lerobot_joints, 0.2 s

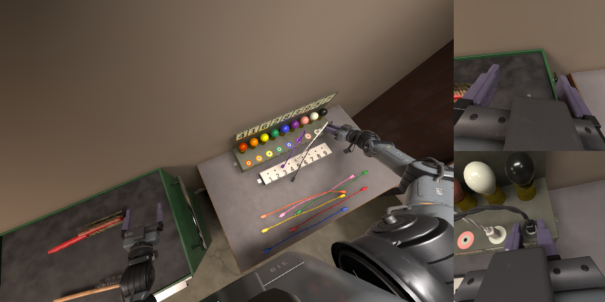R joints -3 65 -40 42 7 34 75, 382 -749 96, 78 1 -62, 0 -100 -1, 26. L joints -50 6 6 137 -10 -20 -3, 351 247 265, 91 -12 -40, -21 -96 -18, 94. Torso joints 596. Base. Head -25 68. Camera 211 -24 903, 33 -15 -93, -42 -91 0
{"right_j1.pos": -2.7, "right_j2.pos": 64.9, "right_j3.pos": -39.5, "right_j4.pos": 42.0, "right_j5.pos": 7.3, "right_j6.pos": 33.7, "right_j7.pos": 75.4, "right_grip.pos": 28, "left_j1.pos": -49.5, "left_j2.pos": 6.0, "left_j3.pos": 5.6, "left_j4.pos": 137.1, "left_j5.pos": -10.1, "left_j6.pos": -20.4, "left_j7.pos": -2.9, "left_grip.pos": 100, "t1.pos": 595.7, "forward.pos": 0.0, "left.pos": 0.0, "turn_left.pos": 0.0, "pan.pos": -24.9, "tilt.pos": 68.4}

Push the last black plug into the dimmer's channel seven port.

{"right_j1.pos": -11.6, "right_j2.pos": 70.2, "right_j3.pos": -38.1, "right_j4.pos": 51.1, "right_j5.pos": 11.9, "right_j6.pos": 27.3, "right_j7.pos": 81.6, "right_grip.pos": 28, "left_j1.pos": -49.5, "left_j2.pos": 5.9, "left_j3.pos": 5.5, "left_j4.pos": 136.9, "left_j5.pos": -10.0, "left_j6.pos": -20.3, "left_j7.pos": -3.0, "left_grip.pos": 100, "t1.pos": 596.8, "forward.pos": 0.0, "left.pos": 0.1, "turn_left.pos": 0.0, "pan.pos": -24.8, "tilt.pos": 68.4}
